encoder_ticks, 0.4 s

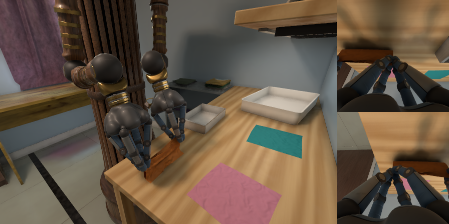R joints -10 -16 19 117 8 -79 -54, 521 -330 864, 38 -1 -92, 64 72 26, 0, tips 0 -8 183, 13 -4 181, 1 9 183, -11 1 183. L joints -64 7 16 95 -19 -86 4, 516 -152 864, 39 0 -92, -67 69 -28, 1, tips 0 8 183, 11 1 184, -2 -13 183, -10 -1 184. Torso joints 546. Base. Camera 825 -540 1178, -62 68 -40, 75 66 -4
1934,1871,2266,3375,2135,1146,1438,0,0,-8,183,13,-4,181,1,9,183,-11,1,183,1315,2129,2226,3123,1831,1071,2090,1,0,8,183,11,1,184,-2,-13,183,-10,-1,184,546,0,0,2048

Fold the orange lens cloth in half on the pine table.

1945,1779,2248,3385,2164,1300,1442,0,0,12,172,-10,0,167,0,-17,169,15,0,167,1278,2075,2188,3132,1769,1128,2183,0,0,-13,172,-16,0,168,0,14,166,19,0,168,546,0,0,2048
